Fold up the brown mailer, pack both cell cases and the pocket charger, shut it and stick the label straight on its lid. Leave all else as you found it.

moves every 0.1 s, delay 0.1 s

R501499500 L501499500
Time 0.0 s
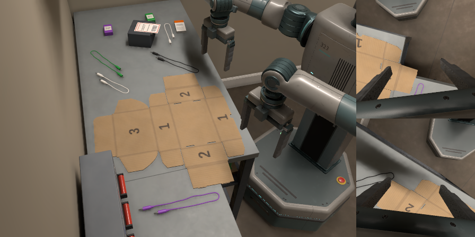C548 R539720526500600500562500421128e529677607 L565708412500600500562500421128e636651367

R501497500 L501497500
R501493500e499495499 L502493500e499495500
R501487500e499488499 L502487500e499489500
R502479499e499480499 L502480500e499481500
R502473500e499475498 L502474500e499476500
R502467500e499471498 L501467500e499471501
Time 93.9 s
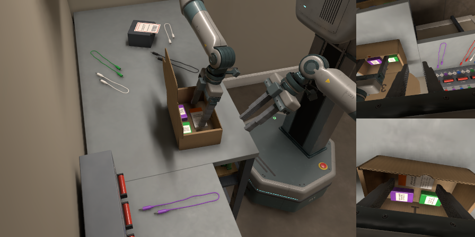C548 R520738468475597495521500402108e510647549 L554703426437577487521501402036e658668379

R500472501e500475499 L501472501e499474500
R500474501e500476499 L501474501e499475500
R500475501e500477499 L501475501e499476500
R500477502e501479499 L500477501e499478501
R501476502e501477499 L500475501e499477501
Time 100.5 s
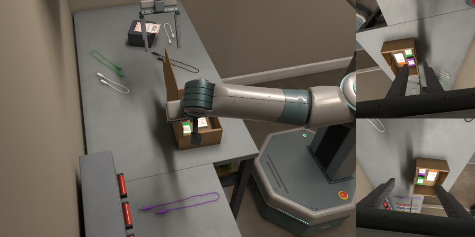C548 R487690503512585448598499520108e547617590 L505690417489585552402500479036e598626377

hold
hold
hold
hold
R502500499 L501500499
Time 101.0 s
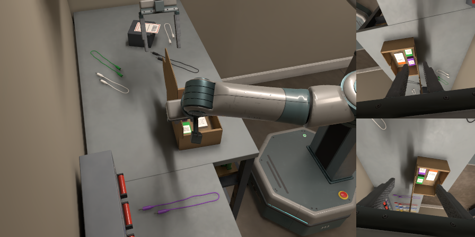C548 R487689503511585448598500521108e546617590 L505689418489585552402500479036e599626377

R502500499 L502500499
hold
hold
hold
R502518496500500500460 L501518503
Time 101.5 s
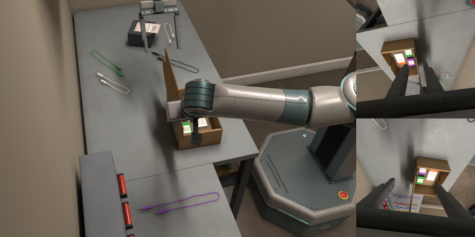C548 R487690503511585448598500521108e546617590 L505690417489585552402500479036e599626377

R504537492500500500460 L500538507
R505554489500500500460 L500555511
R504556488500500500468e502531473 L499556512
R503541492 L500541508
R503522495
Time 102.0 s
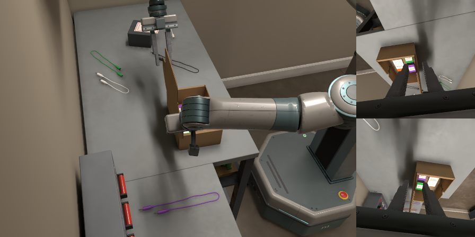C548 R488706499512585448598499521036e547625584 L505706420489585552402500479036e597633382

hold
hold
hold
hold
L501499501
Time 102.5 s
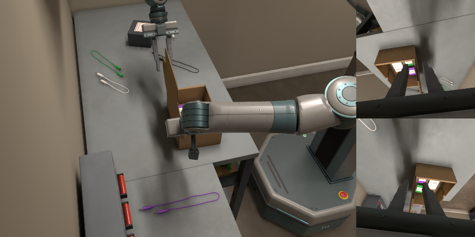C548 R488710499512585448598500521036e547628582 L505710421489585552402500479036e597636384

hold
R501498501
hold
hold
R501498501 L502499500
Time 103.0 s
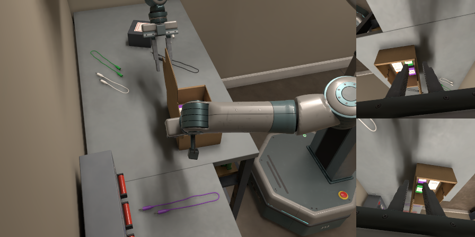C548 R488710499512585448598500521036e547628582 L505710421489585552402500479036e597636384

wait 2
R502499501500500501464 L502499500500500500464
hold
L502498501
hold
R504499501500506500500 L504499502500494500500
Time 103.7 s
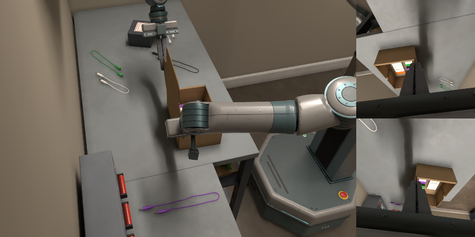C548 R488710499511585448598500521002e547628583 L505710421489585552402500479002e597636384

R508499501500516500500 L508499503500484500500e519502478
R513499501500526500500e506488533 L512499505500474500500
R516499500500530500500 L515499507500470500500
R516499499500531500500 L515499508500469500500
R515499498500530500500 L514499508501471500500
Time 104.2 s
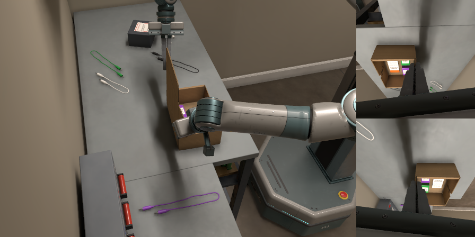C548 R491710499499585447600500498002e549625593 L507710422477585547410499457002e606637374

R515499497500529499500 L512499509501471499500e521507485
R515499496500529499500e501493506 L511499510501471499500e518516493
R515499494501529499500e503508503 L510499511501471499500e517526501
R514499493501529499500e507525501 L510499511501471499500e515534508
R514500491500531499500e510541496 L509499513500469500500e513542517
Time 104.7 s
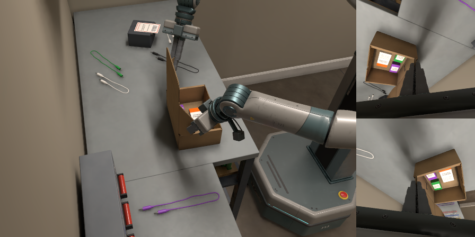C548 R496710498477585452591500458002e551620600 L512710425459585534435499424002e616641367

R514500489500537500500e510549486 L508499517500463500500e509548528
R514500486500542500500e507548473 L507500519500458501500e502547535
R513500484499545501500e503543461 L506500520501456502500
R511501484498542503500 L505500519501459503500
R510502486498537505500 L504502517501464506500
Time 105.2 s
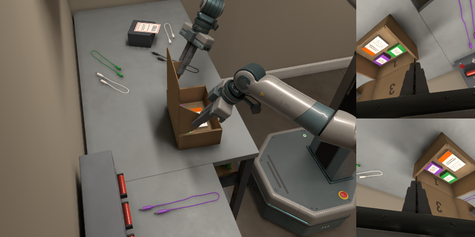C548 R502710494456584470557500418002e554637595 L515710432447585508483499401002e620658377

R510504490497529508500 L505504514500471509500
R511507494496520513500 L508507511499480514500
R513510498495512518500 L510510507498488519500
R513513501494506522500e520534500 L512512504496494523500
R513515502494503525500e523535503 L513515503495498526500
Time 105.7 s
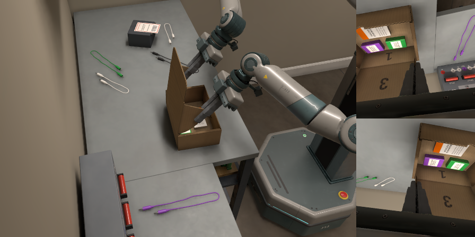C548 R506712489436576486521500402002e557650583 L517712437436576486522500402002e622671389

R512518503494501527500e527537502 L512517502494499528500
R511519503494501529500e530539500 L511518502494500529500
R510520503494501529500e531539495 L510519501494500529500
R509517502495501525500 L509516502495500525500
R506511502497500517500 L506511501497500516500
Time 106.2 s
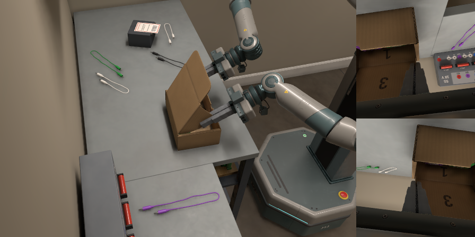C548 R510719490413545482519498402002e568665584 L521719438413545480523501403002e640684392

L504505501
hold
hold
hold
hold
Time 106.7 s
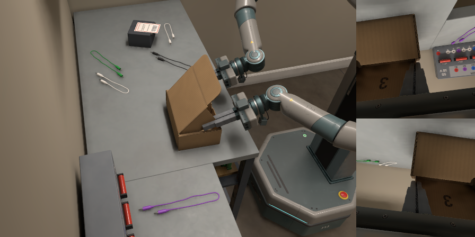C548 R511722490407532481520498402002e573670583 L522722438408532479523501403002e646688395

hold
L501498501
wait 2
R501499500500501500540 L501498501500500501500
R501499500500501500540
R501499500500501500540
R500499500500500500538
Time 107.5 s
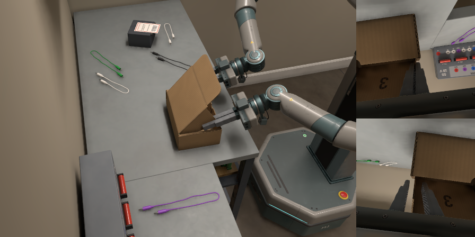C548 R511722490407532481519498402042e573671583 L522722439408532479523501403002e646688396

hold
hold
R511496503
R533490507501499498500e505501511
R553483511502499496500e508502516
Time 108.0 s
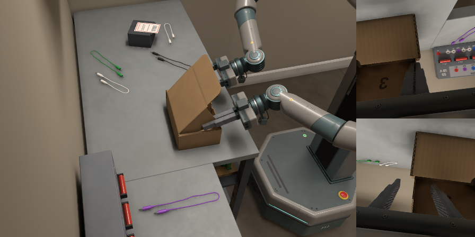C548 R512722490407532481519498402080e573671583 L522722439408532479523501403002e646688396

R564476511502499495500e508502517
R558467507503499493500e503499510
R542454497503499490500e492492499
R524442488503500487500e480484487
R512434482503500484500e472478476
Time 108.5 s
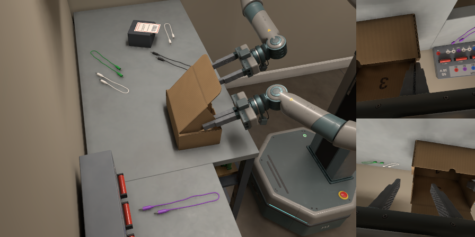C548 R533711493410540481521500402080e575671588 L522722439408532479523501403002e646688396

R507432479504500483500e468475468
R506431478504500483500e466472462
R500436477504500484500
R489447475503500486500
R474468473503500488500
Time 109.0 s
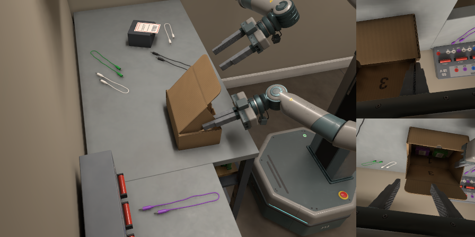C548 R535685486422560483521500402080e563661576 L522722439408532479523501403002e646688396

R459493472502500491500e485481478
R460514477501500493500
R479527488
R502531497
R518531503
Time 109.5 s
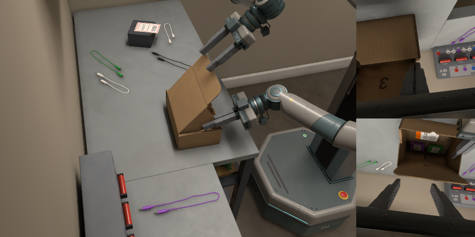C548 R523682475431571486521500402080e557655566 L522722439408532479523501403002e646688396

R521531505
R518533504e513517507
R513538503e512516507
R506540502e511514506
R499539501e510512505
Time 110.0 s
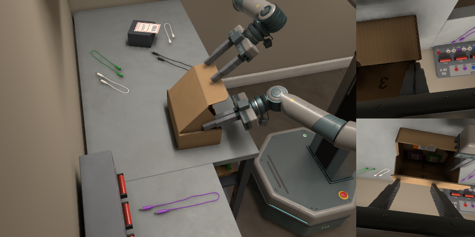C548 R529694476430570485521499402080e562662569 L523722439407531479522502403002e647688396

R493535500
R493527500
R495517500
hold
hold
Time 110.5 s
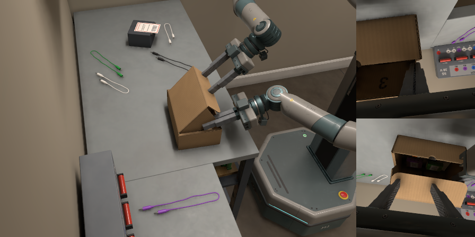C548 R527706476431570485521500402080e566666570 L522722439407531479522502403002e646688396

hold
hold
L501499500500499500540
L501499500500499500540
L501499500500499500540
L501500501500500499528
